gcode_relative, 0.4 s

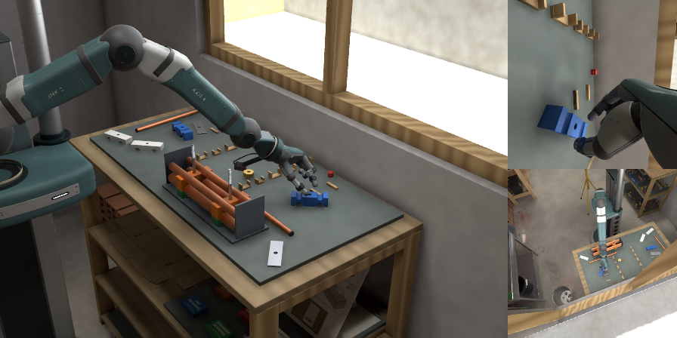R 314 692 63, 60 24 -77, -37 93 0, 19, tips 15 23 124, 15 71 126, 6 43 74. Base. Camera 1343 -228 853, -71 52 -47, 59 81 -1

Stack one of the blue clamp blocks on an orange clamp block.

G91 G1 X0.3 Y1.6 Z-25.5 A-1.2 B3.7 C-2.7 S26.8
M100 (thumb) 0.1 -2.6 0.0
M100 (index) 0.1 2.8 0.0
